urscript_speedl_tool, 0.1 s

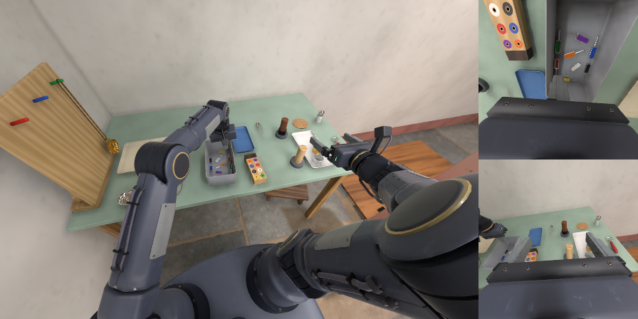R 294 384 402, -18 30 94, 98 3 18, 110. L -65 585 563, 6 99 15, -99 9 -15, 0. Camera 708, 0 77 64, 100 0 0

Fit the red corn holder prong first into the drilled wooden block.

speedl(in_tool([0.000, 0.000, 0.000, 0.00, 0.00, 0.00]), a=5) # right
rq_move(0) # right
speedl(in_tool([0.000, 0.001, 0.191, 0.00, 0.00, 0.00]), a=5) # left
rq_move(255) # left
